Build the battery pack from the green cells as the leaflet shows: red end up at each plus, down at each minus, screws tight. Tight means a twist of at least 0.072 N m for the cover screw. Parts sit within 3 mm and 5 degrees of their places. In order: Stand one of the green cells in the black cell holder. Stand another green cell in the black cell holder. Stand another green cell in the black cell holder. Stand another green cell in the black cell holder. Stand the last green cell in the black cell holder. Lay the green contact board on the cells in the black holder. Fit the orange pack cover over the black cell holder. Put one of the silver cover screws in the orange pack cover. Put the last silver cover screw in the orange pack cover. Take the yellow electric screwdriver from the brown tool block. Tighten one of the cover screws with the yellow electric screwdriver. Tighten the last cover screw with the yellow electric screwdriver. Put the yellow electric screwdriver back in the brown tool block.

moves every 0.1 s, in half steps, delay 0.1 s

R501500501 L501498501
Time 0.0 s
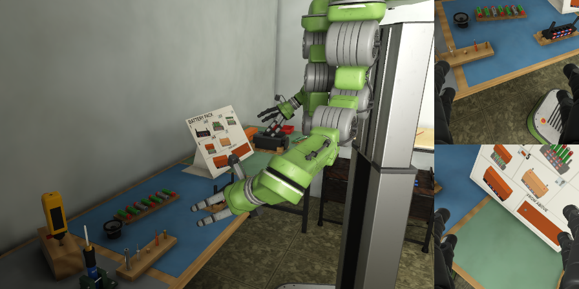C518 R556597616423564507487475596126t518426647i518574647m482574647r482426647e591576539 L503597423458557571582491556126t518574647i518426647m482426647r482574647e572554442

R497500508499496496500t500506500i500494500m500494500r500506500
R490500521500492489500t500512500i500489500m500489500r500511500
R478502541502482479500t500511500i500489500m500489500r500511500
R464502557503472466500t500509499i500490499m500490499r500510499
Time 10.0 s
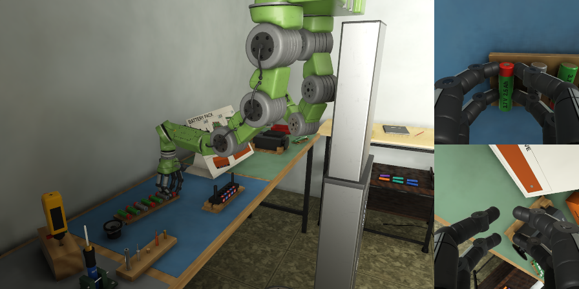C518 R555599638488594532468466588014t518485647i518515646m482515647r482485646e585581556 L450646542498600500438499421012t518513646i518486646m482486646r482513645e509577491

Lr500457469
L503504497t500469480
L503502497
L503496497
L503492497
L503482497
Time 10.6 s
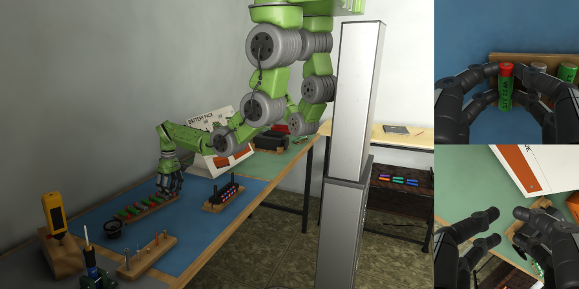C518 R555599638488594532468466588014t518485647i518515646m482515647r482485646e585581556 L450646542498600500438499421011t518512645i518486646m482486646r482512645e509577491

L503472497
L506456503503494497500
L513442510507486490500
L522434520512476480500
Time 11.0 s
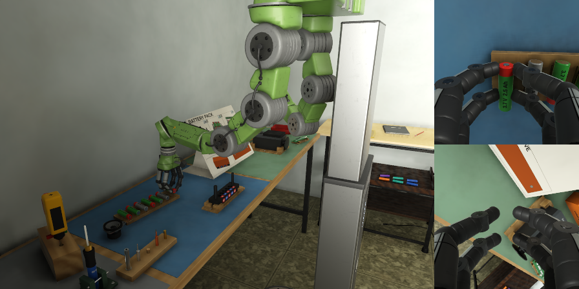C518 R555599638488594532468466588014t518485647i518515646m482515647r482485646e585581556 L450642542499600500438500421011t518512645i518486646m482486646r482512645e509576491

L535438530517464472500
L545442535522456465500
L553448535526452461500
L557452531528450459500
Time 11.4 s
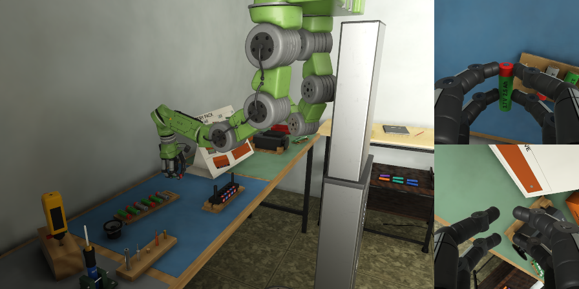C518 R555599638488594532468466588014t518485647i518515646m482515647r482485646e585581556 L458628548515598514461519410011t518512645i518486646m482486646r482512645e508572490

L562456526528450459500e523508469
L566460522529452458500
L566466519529452458500
L568470515529452458500
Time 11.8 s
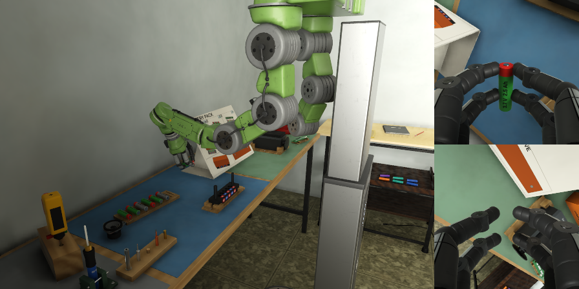C518 R555599638488594532468466588014t518485647i518515646m482515647r482485646e585581556 L470619555531586540501542409011t518512645i518486646m482486646r482512645e512573484

L566474508529452458500
L566480503530452457500
L566486500530454457500
L565492495530454457500
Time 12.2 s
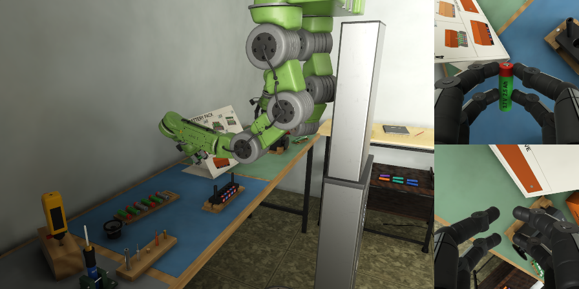C518 R555599638488594532468466588014t518485647i518515646m482515647r482485646e584581556 L483613558535566567543552426011t518512645i518486646m482486646r482512645e526577474

L564496491530454457500
L561502485529456455500
L557508481529456455500
L556512477529456455500
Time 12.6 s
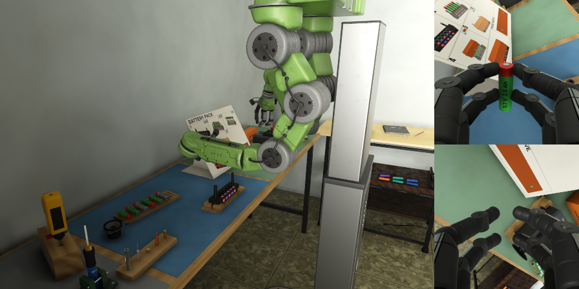C518 R555599638488594532468466588014t518485647i518515646m482515647r482485646e584581556 L496611557526540588578545456011t518512645i518486646m482486646r482512645e545579461

L554516473528456457500
L550524468528456457500
L544530465526456458500
L536542465522462462500
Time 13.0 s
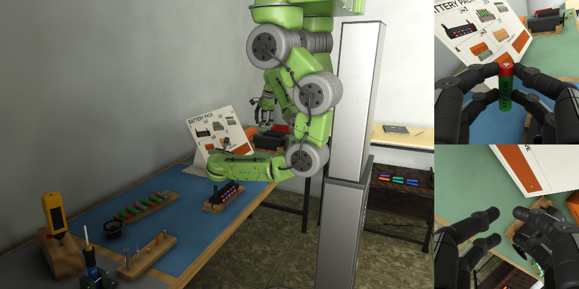C518 R555599638488594532468466588014t518485647i518515646m482515647r482485646e584581556 L505613554508520598596526486011t518512645i518486646m482486646r482512645e561576449

L525554471516472471500
L513554482510482482500
L506546492
L501530499
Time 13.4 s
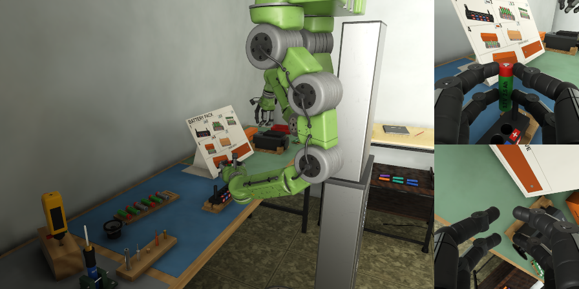C518 R555599637488594532468466588014t518485647i518515646m482515647r482485646e584581556 L511623547487506599599501513011t518512645i518486646m482486646r482512645e563576439

Lt500470481i500546465m500546465
L500502500500500500500
hold
hold
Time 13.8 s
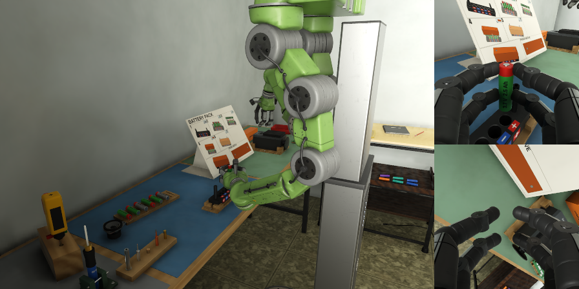C518 R555599638488594532468466588014t518485647i518515646m482515647r482485646e584581556 L511627547486506599599500514011t518512645i518486646m482486646r482512645e562578439

L501506499
L501514499
L500526500
L501534501
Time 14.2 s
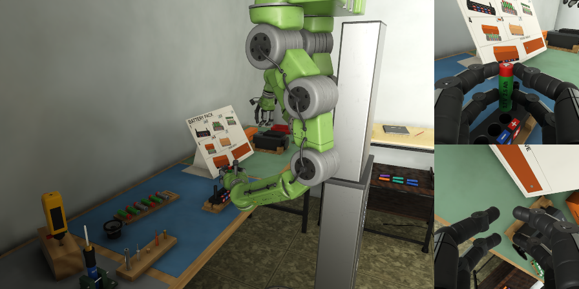C518 R555599638488594532468466588014t518485647i518515646m482515647r482485646e584581556 L511628547486506599599500514011t518512645i518486646m482486646r482512645e561578440

L501534501
L501532499
L500524497
L501516499
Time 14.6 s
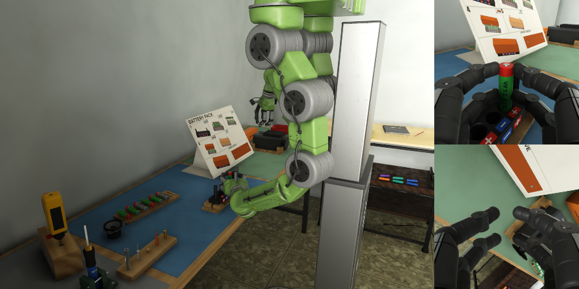C518 R555599638488594532468466588014t518485647i518515646m482515647r482485646e584581556 L511635547486505599599500514011t518512645i518486646m482486646r482512645e559581442

hold
L500502500
hold
hold
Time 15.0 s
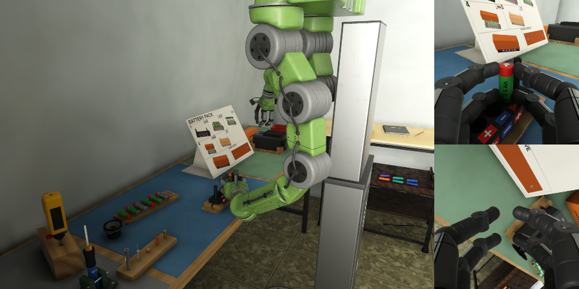C518 R555599638488594532468466588014t518485647i518515646m482515647r482485646e584581556 L511637547486506599599500514011t518512645i518486646m482486646r482512645e558582443

Lt500476487i500537476m500537476r500466479
Lt500492496i500514494m500514494r500487495
Lt500501500i500500501m500500501r500500501
Lt500501500i500499500m500499500r500501500
Lt500501500i500498500m500499500r500501500
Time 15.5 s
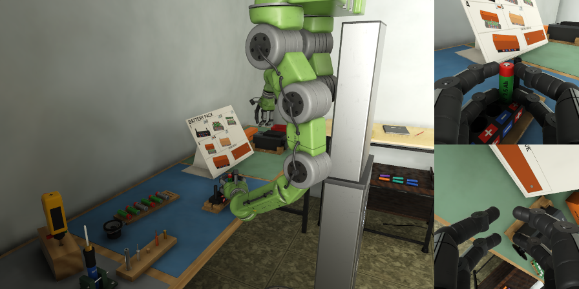C518 R555599638488594532468466588014t518485647i518515646m482515647r482485646e584581556 L511637547486506599599500514015t518515646i518484647m482484647r482514646e558582443

Lt500501499i500498499m500499499r500501499
Lt500502499m500499499r500501499
Lt500501500m500499499r500501499
L501498499
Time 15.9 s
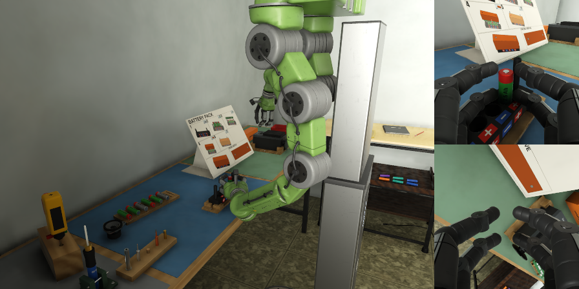C518 R555599638488594532468466588014t518485647i518515646m482515647r482485646e584581556 L511637547486506599599500514018t518517645i518482646m482482646r482516645e558582443

L501486499i500499500m500499500r500501500
L499468499t500502500r500502501
L497444500t500502500m500499500r500502501
L496428501499500499500t500501502i500501501m500500501r500501502
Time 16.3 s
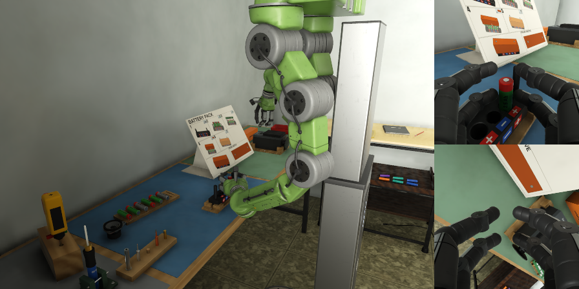C518 R555599638488594532468466588014t518485647i518515646m482515647r482485646e584581556 L511634547486506599599500514020t518517645i518482646m482482646r482517645e559581442

L481426510494500494500t500497500i500505499m500505499r500496499
L462436518489498491500t500500501i500501501m500501501r500500501
L440456527480498488500i500499500
L423472533475498485500r500502501
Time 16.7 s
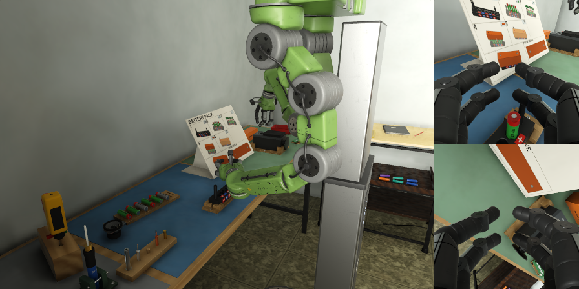C518 R555599637488594532468466588014t518485647i518515646m482515647r482485646e584581556 L506620550486512598599497515018t518517646i518483646m482483646r482516646e563576440

L413480534469496483500i500499500m500499500
L410484531466494480500
L406484524462492478500
L404486515455492477500
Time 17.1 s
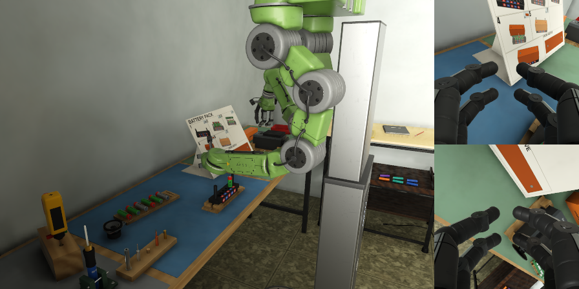C518 R555599638488594532468466588014t518485647i518515646m482515647r482485646e584581556 L488616557486534593597488519020t518518647i518482646m482482647r482518647e557575450

L398488504448490475500
L397496491442486475500
L396502476440482475500
L400510460437478475500
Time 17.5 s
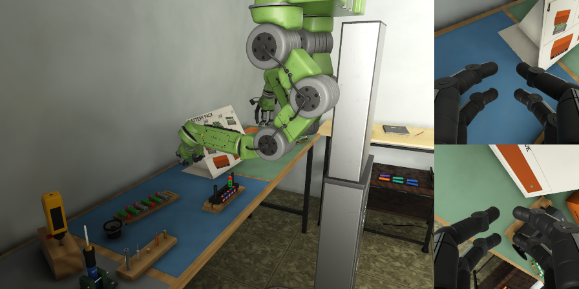C518 R555599638488594532468466588014t518485647i518515646m482515647r482485646e584581556 L468616556489567574593481531020t518518647i518482647m482482647r482518647e540570464

L405520442437472478500
L412530429438470479500
L418542421442468481500
L422550417448466481500
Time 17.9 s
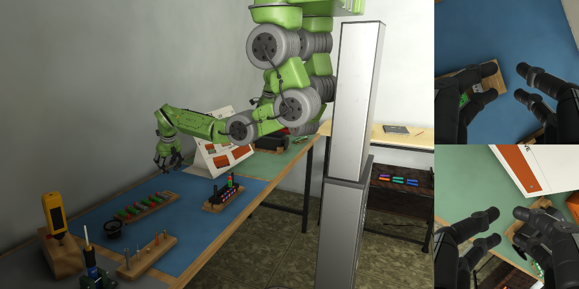C518 R555599638488594532468466588014t518485647i518515646m482515647r482485646e584581556 L448621543492592537582485556021t518518647i518482647m482482647r482518647e520563477

L426558418454466484500
L432558427459468487500
L449548444470476490500
L468532464482484493500
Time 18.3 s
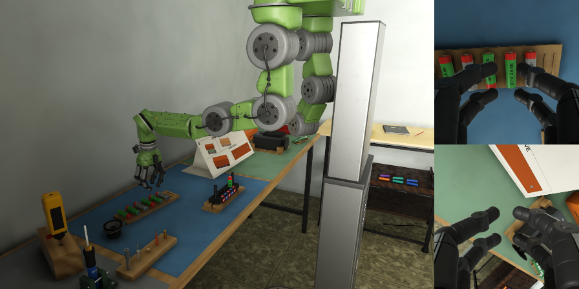C518 R555599638488594532468466588014t518485647i518515646m482515647r482485646e585581556 L433632527498600506565497576021t518518647i518482647m482482647r482518647e503558485

L488518481
L499506493
hold
L503500500
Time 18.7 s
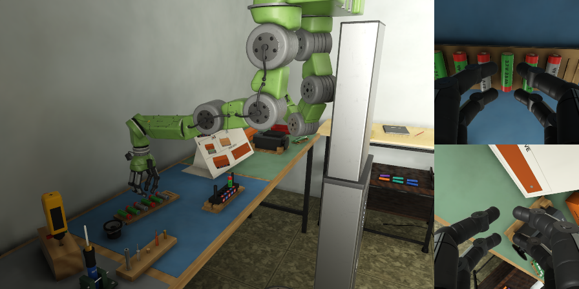C518 R555599638488594532468466588014t518485647i518515646m482515647r482485646e585581556 L430636523500600500562500579021t518518647i518482647m482482647r482518647e496557488

L501502501
L500512500
L500524500499500499500
L500534500
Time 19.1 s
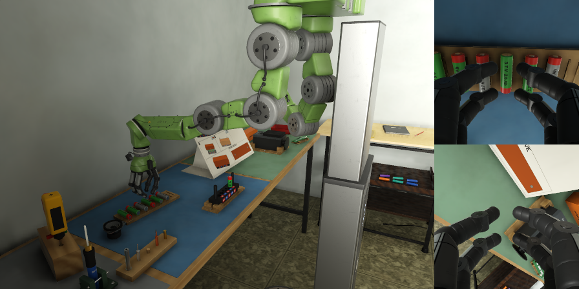C518 R555599638488594532468466588014t518485647i518515646m482515647r482485646e585581556 L430637523500600500562500579021t518518647i518482647m482482647r482518647e496557488

L501536501
L503532500
L501524499
L501522499
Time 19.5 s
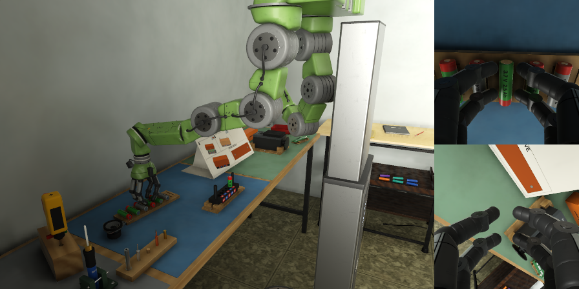C518 R555599638488594532468466588014t518485647i518515646m482515647r482485646e585581556 L430644524501600499562500579021t518518647i518482647m482482647r482518647e494559489

L501522499t500497500i500503500m500503500r500497500
L503520497t500494499i500504500m500504500r500496500
L504520496t500494500i500498501m500499501r500502501
Lt500494498i500507498m500508498r500493498
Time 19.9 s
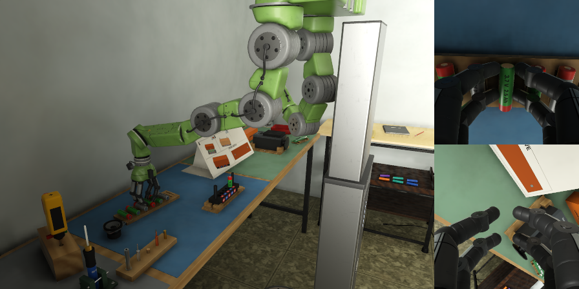C518 R555599638488594532468466588014t518485647i518515646m482515647r482485646e585581556 L429646524500600500562500579014t518516647i518485646m482485646r482514646e493560490

Lt500481491i500526487m500526487r500474487
Lt500470481i500541473m500541472r500460473
Lt500467478i500545467m500545466r500456467
Lm500545468
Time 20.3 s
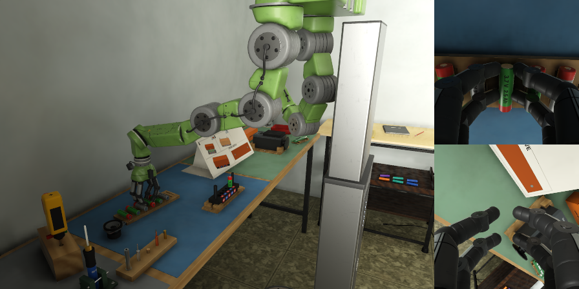C518 R555599638488594532468466588014t518485647i518515646m482515647r482485646e584581556 L429646524500600500562500579011t518513646i518487645m482486645r482512645e493560490

Li500544468r500457468
L504516496
L504510496
L504502496
L503496494
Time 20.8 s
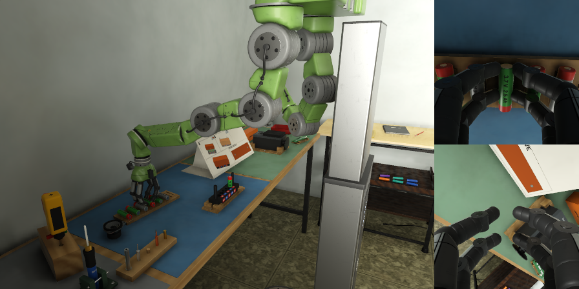C518 R555599638488594532468466588014t518485647i518515646m482515647r482485646e584581556 L429646524500600499562500579010t518513645i518486645m482486645r482512645e493560490

L503490494500500500500
L504478496
L506468500501500501500
L514454512508504506500
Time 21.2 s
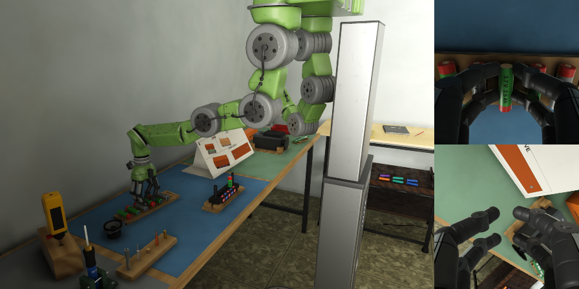C518 R555599638488594532468466588014t518485647i518515646m482515647r482485646e584581556 L429644524501600499562500579010t518512645i518486645m482486645r482512645e495559489

L526444527517508509500
L546442545529514516500
L564446560541518522500
L582452565549520525500
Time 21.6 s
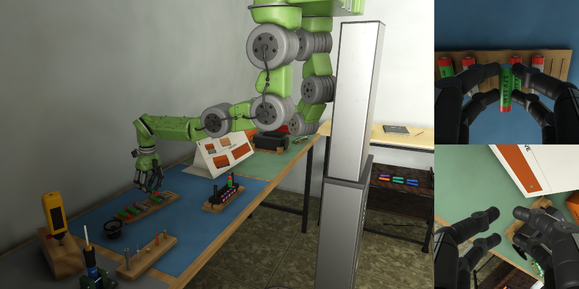C518 R555599638488594532468466588014t518485647i518515646m482515647r482485646e585581556 L434634529494599511566496575010t518512645i518486645m482486645r482512645e505560485

L591454565552522528500
L598460558553524529500
L601462553553524529500
L605468543555524528500
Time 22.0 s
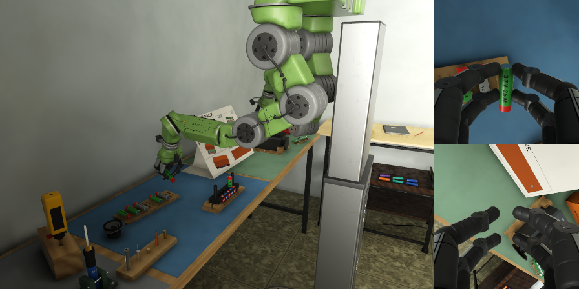C518 R555599638488594532468466588014t518485647i518515646m482515647r482485646e584581556 L452624543480587545578486561010t518512645i518486645m482486645r482512645e528565472

L608474531552524528500
L607480519550522526500
L603486509548520526500
L596494499543518525500
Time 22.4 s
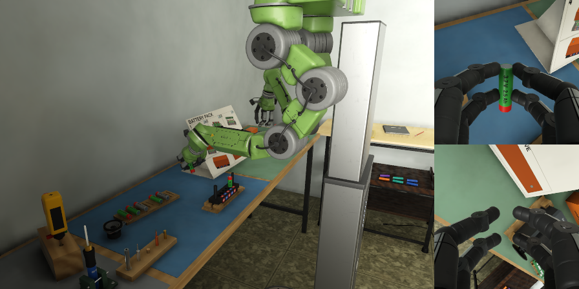C518 R555599638488594532468466588014t518485647i518515646m482515647r482485646e584581556 L473617551475561575590485542010t518512645i518486645m482486645r482512645e549568457

L589500489541518522500
L582504482536518520500
L577510476535516519500
L575520469535516519500
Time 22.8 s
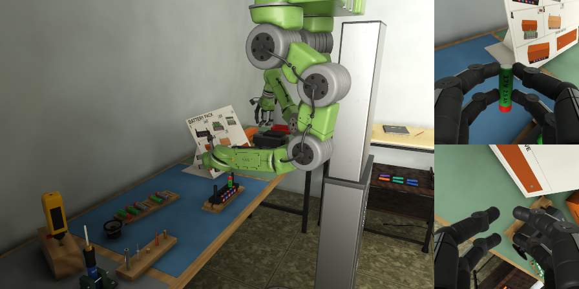C518 R555599638488594532468466588014t518485647i518515646m482515647r482485646e584581556 L491616550478534591596490527010t518512645i518486645m482486645r482512645e561571446

L571530464534514520500
L556540466528512517500
L539548474520508512500
L520546486511506506500
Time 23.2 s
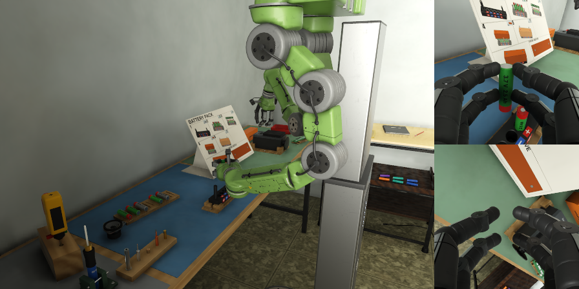C518 R555599638488594532468466588014t518485647i518515646m482515647r482485646e584581556 L506621544484511598599499516010t518512645i518486645m482486645r482512645e569575442

L509536494
L501520499
hold
hold
